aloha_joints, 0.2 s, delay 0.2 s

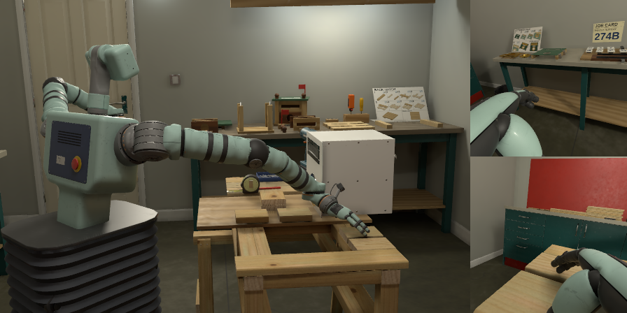R joints 80 54 -119 40 -141 88 -36, 565 -643 805, 33 -60 -73, -69 -68 25, 81, tips 13 -17 100, 18 95 101, 3 96 102. L joints -38 128 24 96 -131 133 -21, 332 580 980, -1 62 -79, 100 1 0, 81, tips 13 31 89, 17 -110 90, 3 -111 91. Torso joints 196. Base. Camera -740 -1316 1337, 72 66 -20, 67 -74 -3
[-0.664, 2.234, 0.418, 1.682, -2.282, 2.315, -0.375, 1.00, 0.013, 0.031, 0.089, 0.017, -0.110, 0.090, 0.003, -0.111, 0.091, 1.391, 0.934, -2.079, 0.701, -2.459, 1.543, -0.626, 1.00, 0.013, -0.017, 0.100, 0.018, 0.095, 0.101, 0.003, 0.096, 0.102, 0.196, 0.000, 0.000, 0.000]

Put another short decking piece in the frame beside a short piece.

[-0.665, 2.235, 0.419, 1.681, -2.281, 2.315, -0.375, 1.00, 0.013, 0.031, 0.089, 0.017, -0.110, 0.090, 0.003, -0.111, 0.091, 1.394, 0.964, -2.084, 0.743, -2.467, 1.539, -0.607, 1.00, 0.012, -0.016, 0.100, 0.018, 0.095, 0.101, 0.003, 0.096, 0.102, 0.196, 0.000, 0.000, 0.000]
